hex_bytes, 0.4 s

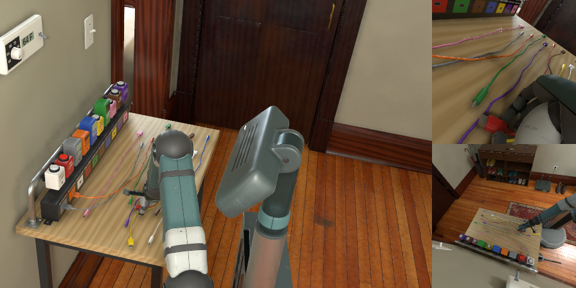R -122 1218 1391, -21 98 1, 5 0 100, 6, tips 18 32 106, 18 62 108, 7 43 74. Base. Camera 1216, 6 55 83, 99 -11 0

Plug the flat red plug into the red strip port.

83981180768ABE2B88F037F08057FC800800800800800800800800800
